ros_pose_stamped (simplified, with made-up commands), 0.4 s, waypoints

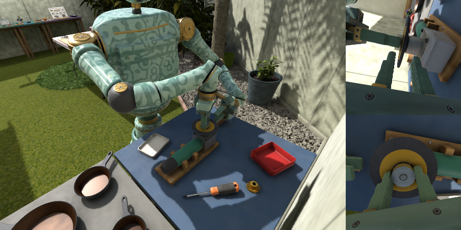R 440 45 130, 0 -1 -100, 49 -87 1, 34. L 424 127 109, 19 -98 0, 0 0 -100, 26. Base. Camera 832 -382 585, -67 46 -58, 60 80 -5
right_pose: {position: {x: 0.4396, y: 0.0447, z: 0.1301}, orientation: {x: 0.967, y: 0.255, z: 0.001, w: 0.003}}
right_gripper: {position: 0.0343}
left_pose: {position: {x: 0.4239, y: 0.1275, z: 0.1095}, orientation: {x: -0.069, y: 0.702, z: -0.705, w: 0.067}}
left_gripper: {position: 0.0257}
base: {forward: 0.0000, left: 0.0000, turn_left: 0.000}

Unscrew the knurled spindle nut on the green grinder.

right_pose: {position: {x: 0.4403, y: 0.0462, z: 0.1316}, orientation: {x: 0.762, y: 0.648, z: 0.001, w: 0.003}}
right_gripper: {position: 0.0000}
left_pose: {position: {x: 0.4237, y: 0.1276, z: 0.1095}, orientation: {x: -0.069, y: 0.702, z: -0.706, w: 0.067}}
base: {forward: 0.0001, left: 0.0002, turn_left: 0.000}
